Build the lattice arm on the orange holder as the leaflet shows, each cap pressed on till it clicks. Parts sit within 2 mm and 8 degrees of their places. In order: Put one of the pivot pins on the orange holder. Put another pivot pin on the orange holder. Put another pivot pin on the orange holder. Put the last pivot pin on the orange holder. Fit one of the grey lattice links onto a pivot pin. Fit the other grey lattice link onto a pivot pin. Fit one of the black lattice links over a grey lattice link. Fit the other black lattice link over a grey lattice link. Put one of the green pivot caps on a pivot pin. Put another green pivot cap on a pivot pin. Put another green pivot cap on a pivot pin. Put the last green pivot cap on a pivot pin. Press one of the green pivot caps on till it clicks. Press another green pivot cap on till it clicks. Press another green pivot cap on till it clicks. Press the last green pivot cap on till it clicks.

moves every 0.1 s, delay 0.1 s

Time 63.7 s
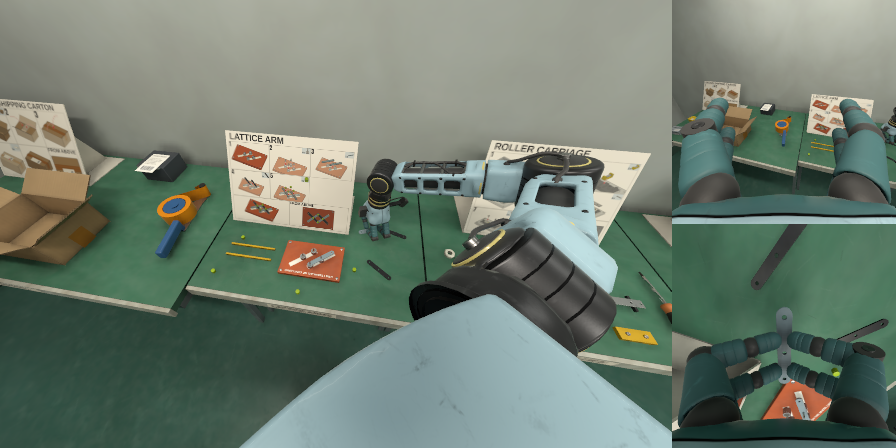C551 R527644355501600501526501403004t519490609i519511609m481510610r481490609e590564319 L375523238492507599600501508112t519566631i519434631m481434631r481566631e398593177 E462551

R436495466499490501500
R433497473499491500500
R431499478500491500500
R430501482500491500500
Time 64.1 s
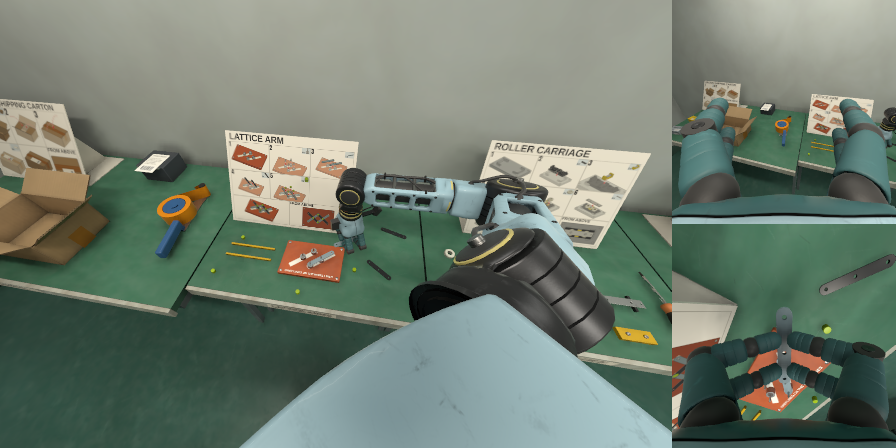C551 R507643345500600500536500407004t519490609i519510609m481510610r481490609e581578321 L375523238492507599600501508112t519566631i519434631m481434631r481566631e398593177 E462551

R431503485500491501500
R436505489500491501500
R444508492501492501500
R459511495501494501500
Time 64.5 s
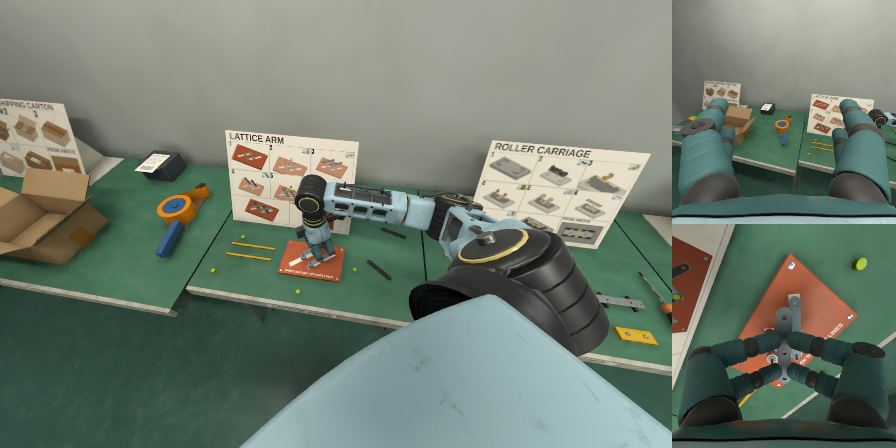C551 R485644340501600499546499411004t519490609i519510609m481510610r481490609e562591324 L375523238492507599600501508112t519566631i519434631m481434631r481566631e398593177 E462551

R472513497501496501500
R486511499
R495508500
hold
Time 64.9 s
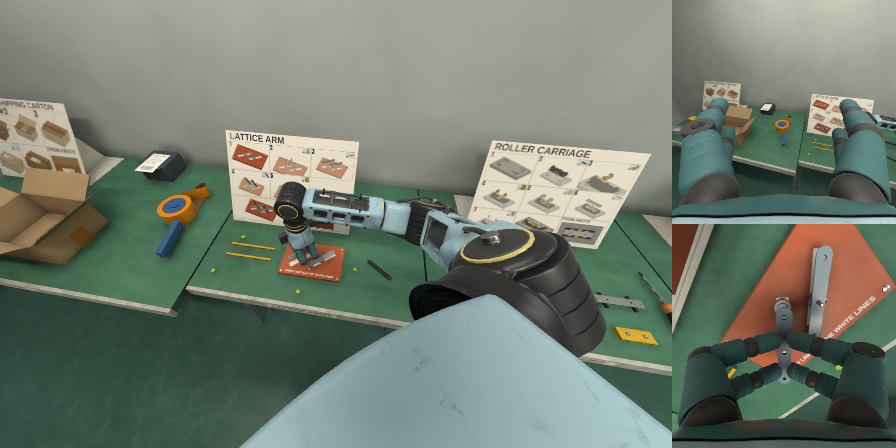C551 R475648340500600500550500413004t519490609i519510609m481510610r481490609e550595324 L375523238492507599600501508112t519566631i519434631m481434631r481566631e398593177 E462551

hold
R501501500
hold
hold
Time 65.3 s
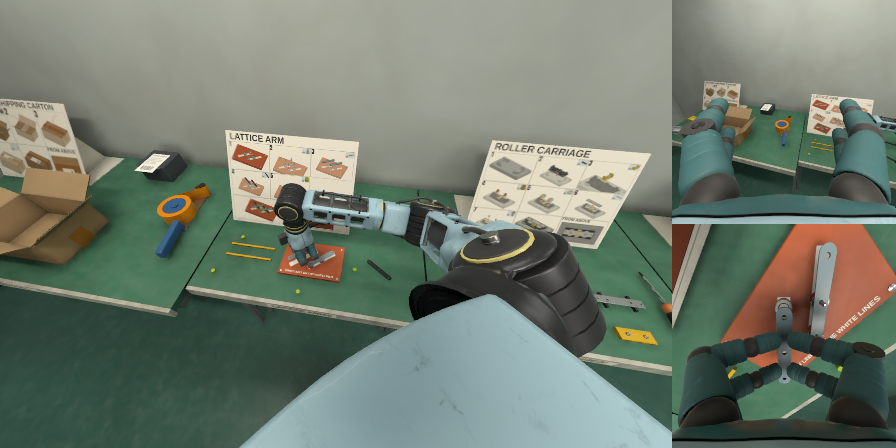C551 R475648340500600500550500413004t519490609i519510609m481510610r481490609e550595324 L375523238492507599600501508112t519566631i519434631m481434631r481566631e398593177 E462551

hold
R502500500
R503501500500499500500
R502502500
R502503500
R501505500
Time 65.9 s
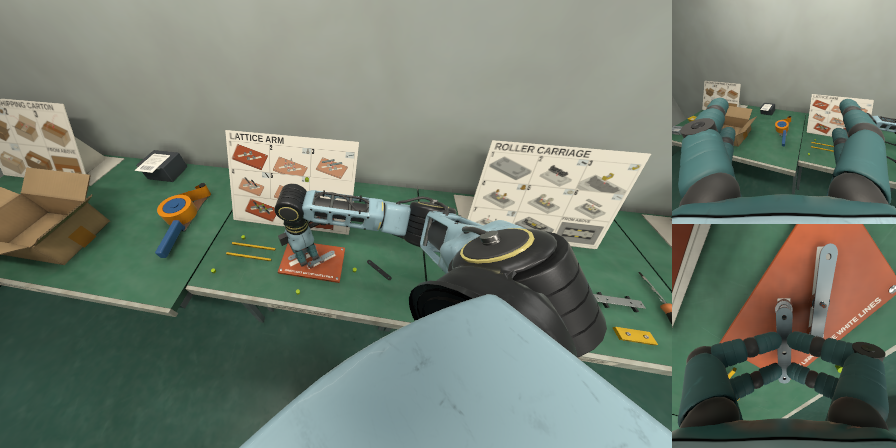C551 R475649340500600500550500414004t519490609i519510609m481510610r481490609e550595324 L375523238492507599600501508112t519566631i519434631m481434631r481566631e398593177 E462551

R501507500i500495496m500494495
R501509500
R501509500
R501508500
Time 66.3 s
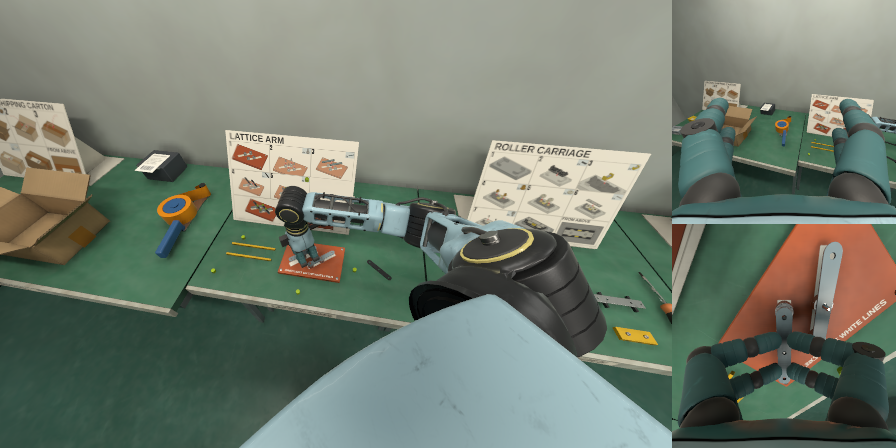C551 R475651340500600500551500414004t519490609i519510609m481510609r481490609e550596324 L375523238492507599600501508112t519566631i519434631m481434631r481566631e398593177 E462551

R501506499
hold
hold
hold
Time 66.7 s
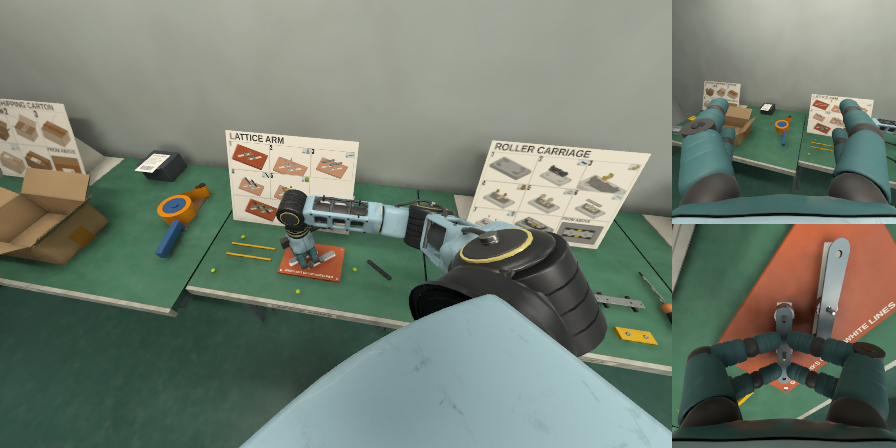C551 R475653340500600500551500414004t519490609i519510609m481510609r481490609e550596323 L375523238492507599600501508112t519566631i519434631m481434631r481566631e398593177 E462551

hold
R501499500t500502499i500496498m500496497r500503498
R501497500t500501499i500499499m500498499r500501499
R501492500t500499500i500501500m500501500r500499500
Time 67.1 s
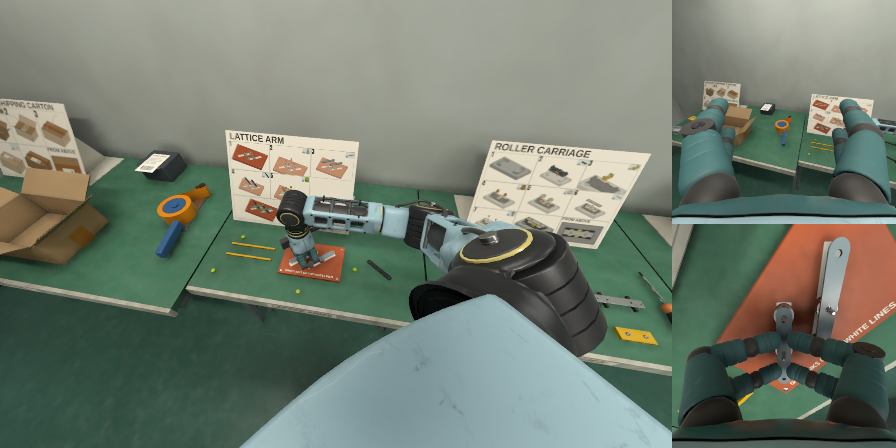C551 R475654340500600500551500414004t519490609i519510609m481510609r481490609e550596323 L375523238492507599600501508112t519566631i519434631m481434631r481566631e398593177 E462551

R502486500500501500500t500497500i500503500m500503500r500497500
R506478499500507500500t500495500i500506500m500506500r500495500
R513473498500515500500t500493500i500507500m500507500r500493500
R527475496500523500500
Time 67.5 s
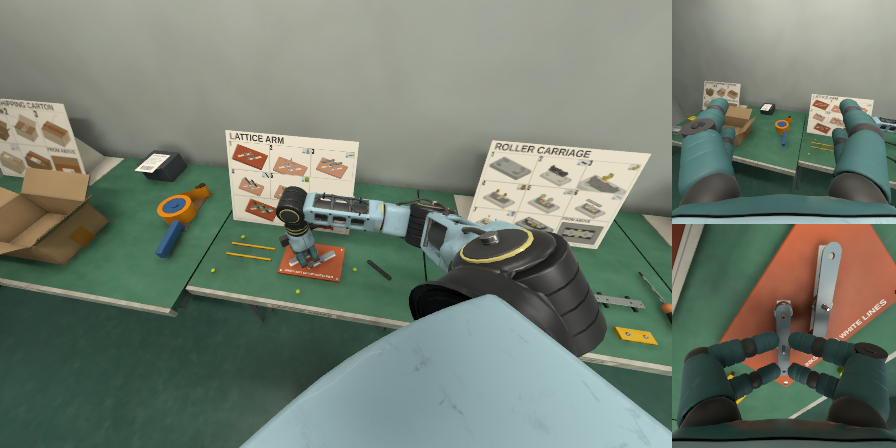C551 R475650340500600500549500413009t519488609i519512609m481512609r481488609e551595324 L375523238492507599600501508112t519566631i519434631m481434631r481566631e398593177 E462551

R542481493500529500500
R553489492499533500500
R559495491499535500500
R560500490499535499500
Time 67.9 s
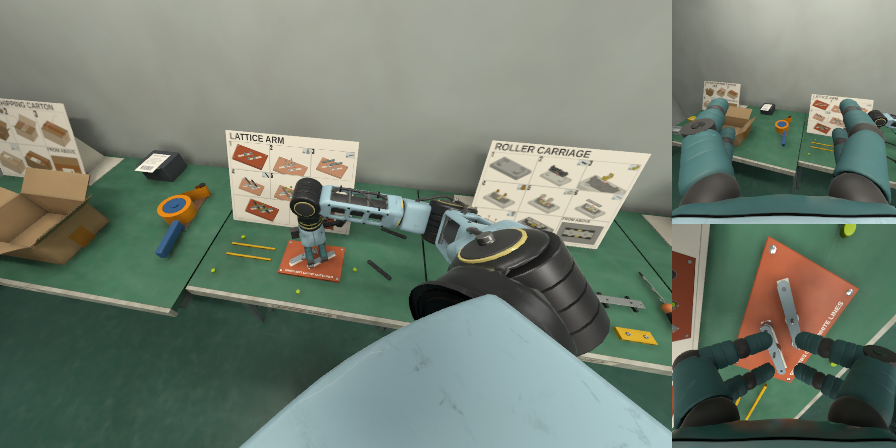C551 R486643338499600501522501402019t519482609i519518609m481517609r481482609e562593323 L375523238492507599600501508112t519566631i519434631m481434631r481566631e398593177 E462551

R560503490499535499500
R560505490499535499500
R561506490499536499500
R560508490499536499500
